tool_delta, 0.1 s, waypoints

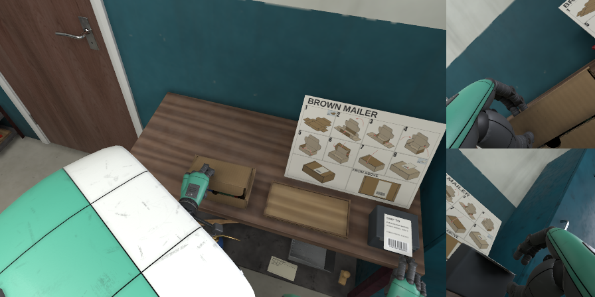R 477 876 266, 49 38 78, 20 -93 32, 33, tips 15 23 124, 24 71 125, 6 71 125, -10 40 66, -21 39 59. L -55 856 532, 18 73 65, -21 68 -71, 29, tips 15 -25 124, 23 -69 125, 6 -69 125, -10 -41 59, -21 -40 54. Base. Camera 1737, -1 79 61, 100 1 0

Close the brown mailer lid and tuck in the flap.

R503504510500500500492t500504500i500495500m500495500r500500500l500500499 L501500500490499499486t500499499i500501501m500501501r500500500l500500500 B500500500
